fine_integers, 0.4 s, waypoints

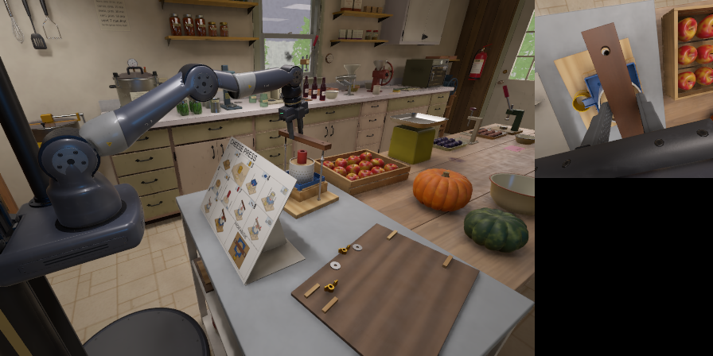R 777 81 257, 20 6 -98, 97 10 21, 36. Base. Camera 201 -735 541, 43 79 -43, 88 -48 -1
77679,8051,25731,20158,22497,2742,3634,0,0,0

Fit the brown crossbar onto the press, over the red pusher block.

77886,7894,25325,20255,22406,2716,2766,2,-22,1
